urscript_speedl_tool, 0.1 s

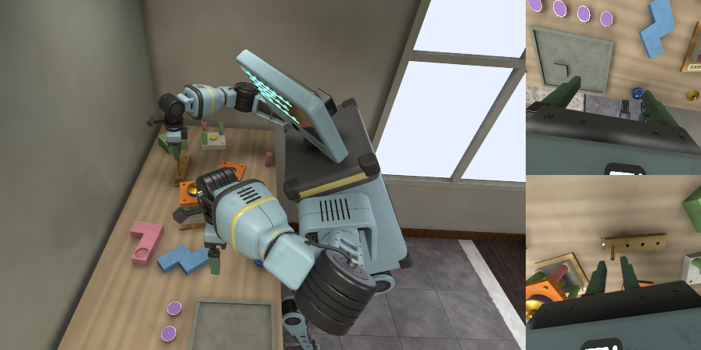R -281 759 1008, -1 100 0, -15 0 99, 26. L -63 660 495, 0 100 0, 5 0 100, 110. Base. Camera 1717, 4 64 77, 100 -7 0

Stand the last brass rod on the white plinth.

speedl(in_tool([0.004, -0.002, 0.021, 0.04, -0.08, 0.00]), a=5) # right
rq_move(195) # right
speedl(in_tool([0.000, 0.000, 0.000, 0.00, 0.00, 0.00]), a=5) # left
rq_move(0) # left
set_base([0.000, 0.000, 0.00])
